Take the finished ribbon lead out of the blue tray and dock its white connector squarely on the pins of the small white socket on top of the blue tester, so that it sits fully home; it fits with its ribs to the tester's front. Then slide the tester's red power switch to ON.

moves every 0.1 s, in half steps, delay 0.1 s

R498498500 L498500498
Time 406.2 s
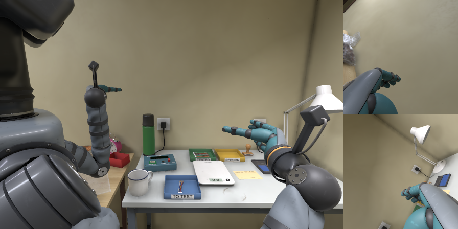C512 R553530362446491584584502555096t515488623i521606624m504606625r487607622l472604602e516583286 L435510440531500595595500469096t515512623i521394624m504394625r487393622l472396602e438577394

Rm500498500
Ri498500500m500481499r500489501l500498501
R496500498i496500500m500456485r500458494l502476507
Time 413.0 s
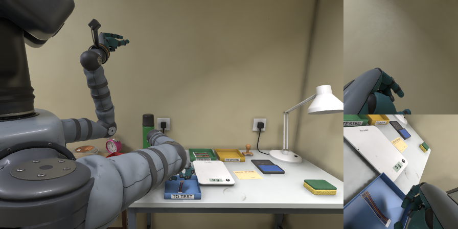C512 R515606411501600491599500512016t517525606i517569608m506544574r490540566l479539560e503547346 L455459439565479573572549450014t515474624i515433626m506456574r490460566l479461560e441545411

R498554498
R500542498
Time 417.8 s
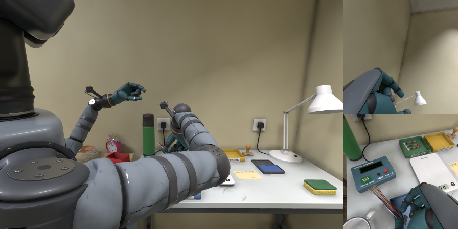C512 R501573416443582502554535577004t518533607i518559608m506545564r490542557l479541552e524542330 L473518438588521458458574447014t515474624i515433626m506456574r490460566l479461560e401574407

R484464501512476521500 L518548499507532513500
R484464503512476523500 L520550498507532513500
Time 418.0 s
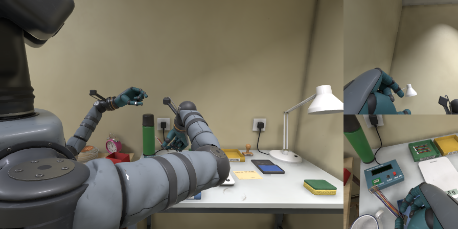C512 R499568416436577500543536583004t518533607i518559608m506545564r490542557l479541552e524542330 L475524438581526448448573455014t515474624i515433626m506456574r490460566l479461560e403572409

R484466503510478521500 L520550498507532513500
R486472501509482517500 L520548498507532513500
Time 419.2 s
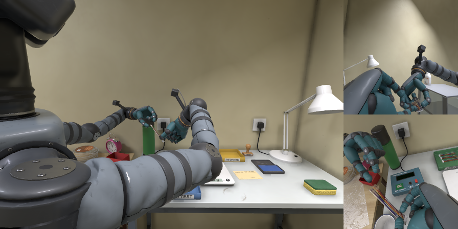C512 R495560417425565494522533592004t518533607i518559608m506545564r490542557l479541552e521542333 L482546438541545421422562495014t515474624i515433626m506456574r490460566l479461560e421552417

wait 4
L497498492
hold
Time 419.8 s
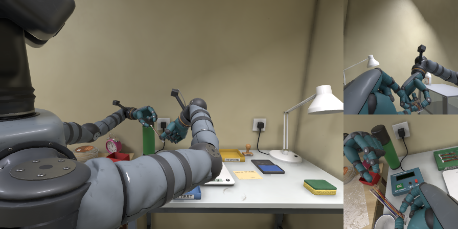C512 R495560417425565494522533592004t518533607i518559608m506545564r490542557l479541552e521542333 L482546438541545421422562495014t515474624i515433626m506456574r490460566l479461560e421552417

L500498494
hold
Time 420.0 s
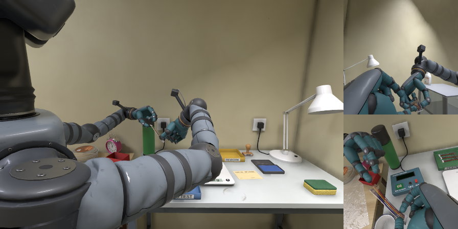C512 R495560417425565494522533592004t518533607i518559608m506545564r490542557l479541552e521542333 L482546438541545421422562495014t515474624i515433626m506456574r490460566l479461560e421553417

L501500490
Rt499503498i501496498 L505504484500500498500
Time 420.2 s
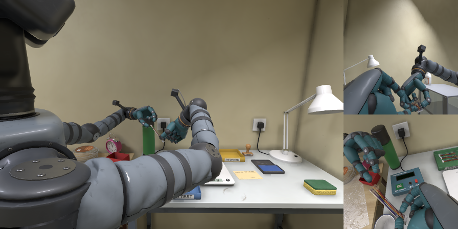C512 R495560417425565494522533592004t518533607i518559608m506545564r490542557l479541552e521542333 L482546438541545421422562495014t515474624i515433626m506456574r490460566l479461560e421553417

L512510475498498496500
L517516464496498494500
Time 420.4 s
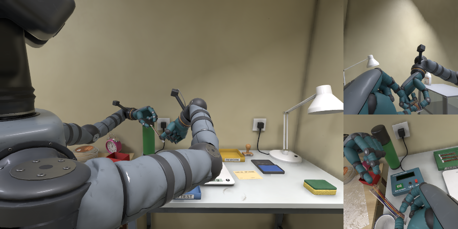C512 R495560417425565494522533592004t518533607i518559608m506545564r490542557l479541552e521542333 L483547437541545421422563495014t515474624i515433626m506456574r490460566l479461560e420555416

L521522456495498492500
L524524452495498490500
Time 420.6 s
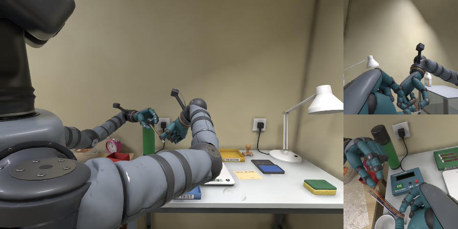C512 R495560417425565494522533592004t517533607i519559608m506545564r490542557l479541552e521542333 L485549432543542420424565493014t515474624i515433626m506456574r490460566l479461560e420563413

L524524454495498492500
L521520460496498494500
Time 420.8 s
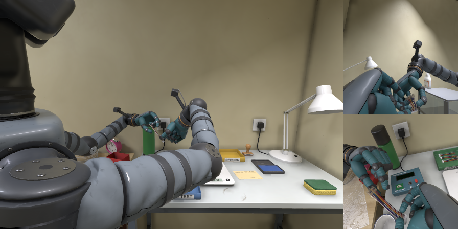C512 R495560417425565494522533592004t517533607i519559608m506545564r490542557l479541552e521542333 L488552427545539420426567491014t515474624i515433626m506456574r490460566l479461560e419569409

L515514467
L512510473
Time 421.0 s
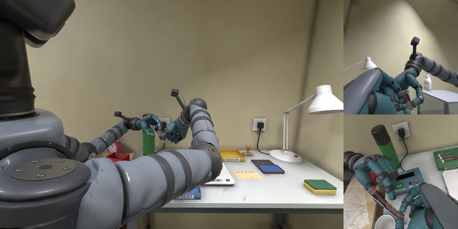C512 R495560417425565494522533592004t517533607i519559608m506545564r490542557l479541552e521542333 L490554423546537420428568490014t515474624i515433626m506456574r490460566l479461560e419573407

L511506481
L507504487
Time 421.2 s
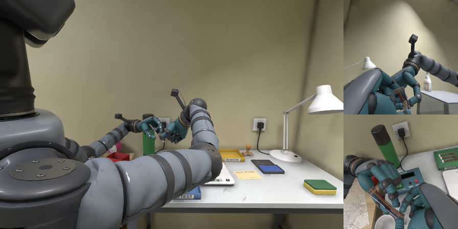C512 R495560417425565494522533592004t517533607i519559608m506545564r490542557l479541552e521542333 L491555422547537420428568490014t515474624i515433626m506456574r490460566l479461560e419573406

L503500492
hold
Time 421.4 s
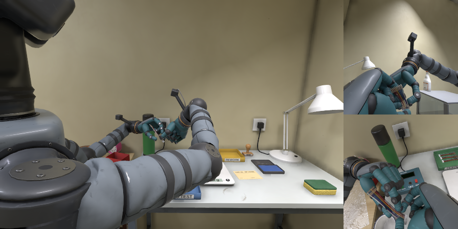C512 R495560417425565494522533592004t517533607i519559608m506545564r490542557l479541552e521542333 L492556420546537420428568490014t515474624i515433626m506456574r490460566l479461560e420574406

hold
L500500496
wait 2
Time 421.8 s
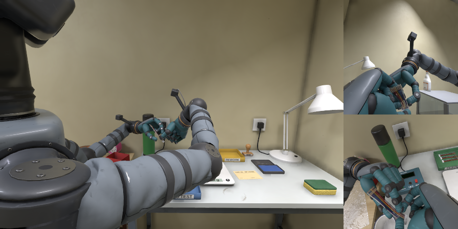C512 R495560417425565494522533592004t517533607i519559608m506545564r490542557l479541552e521542333 L492556420546537420428568490014t515474624i515433626m506456574r490460566l479461560e420574405

L500500498
hold
hold
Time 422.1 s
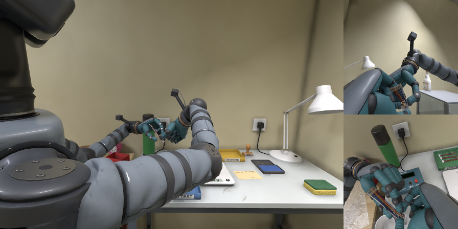C512 R495560417425565494522533592004t517533607i519559608m506545564r490542557l479541552e521542333 L492556420547537420428568490014t515474624i515433626m506456574r490460566l479461560e420574405

hold
Lt500494500i500506500
hold
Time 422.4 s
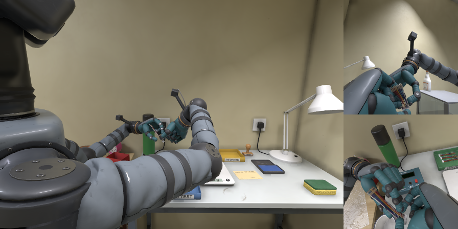C512 R495560417425565494522533592004t517533607i519559608m506545564r490542557l479541552e521542333 L492556420546537420428568490014t515474625i515433626m506456574r490460566l479461560e420574405

Lt500494500i500506500
Lt500495500i501506500
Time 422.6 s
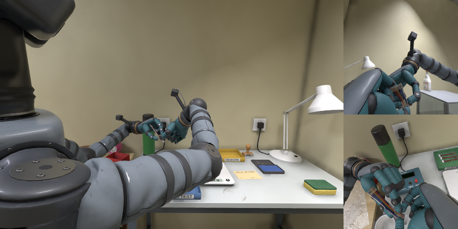C512 R495560417425565494522533592004t517533607i519559608m506545564r490542557l479541552e521542333 L492556420546537420428568490005t515468625i515439626m506456574r490460566l479461560e420574405

Lt500495500i501506500
Lt500495500i501506500
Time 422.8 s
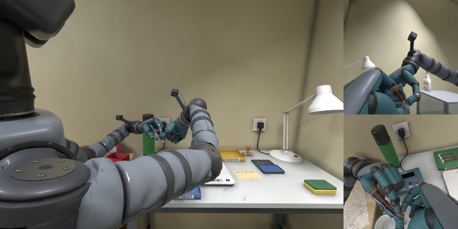C512 R495560417425565494522533592004t517533607i519559608m506545564r490542557l479541552e521542333 L492556420546537420428568490001t515465625i516443626m506456574r490460566l479461560e420574405

Lt500495500i501506500
Lt500495500i501505500
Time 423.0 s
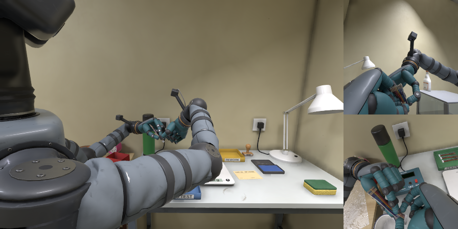C512 R495560417425565494522533592004t517533607i519559608m506545564r490542557l479541552e521542333 L492556420546537420428568490000t515463625i516445626m506456574r490460566l479461560e420574406

Lt500495500i500504499
Lt500497498i500505498
